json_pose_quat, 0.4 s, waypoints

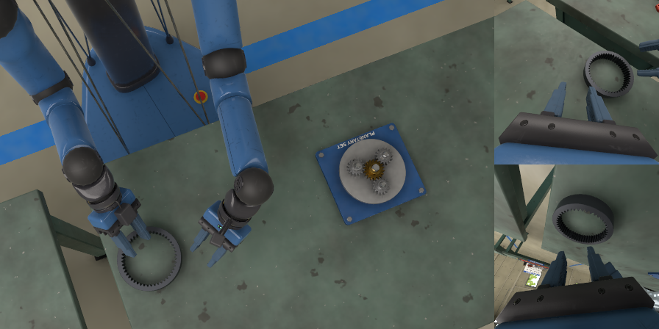R 508 -225 106, 70 -1 -72, -37 85 -37, 40. L 604 -111 83, 19 -67 -71, -96 -28 0, 40. Base. Camera 733 -98 1387, -19 13 -97, 53 85 1
{"right": {"position": [0.508, -0.225, 0.106], "rotation": [0.360, -0.250, 0.892, -0.106], "gripper": 0.040}, "left": {"position": [0.604, -0.111, 0.083], "rotation": [0.227, 0.740, -0.556, 0.302], "gripper": 0.040}, "base": [0.000, 0.000, 0.000]}

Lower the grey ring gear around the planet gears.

{"right": {"position": [0.510, -0.244, 0.088], "rotation": [0.267, -0.562, 0.734, -0.273]}, "left": {"position": [0.603, -0.195, 0.062], "rotation": [0.249, 0.701, -0.603, 0.289]}}
